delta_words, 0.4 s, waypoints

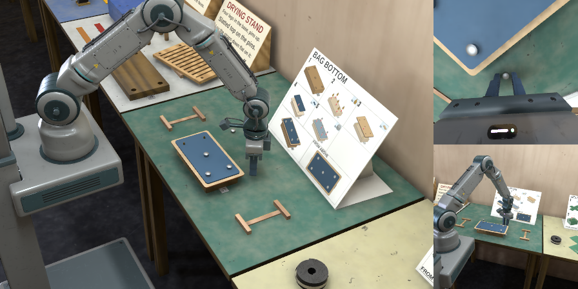R 102 1069 1299, -1 100 0, 9 0 100, 25. Base. Camera 1090, 0 60 80, 100 0 0

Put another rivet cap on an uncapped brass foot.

R down 7 tipaway 0 B500500500
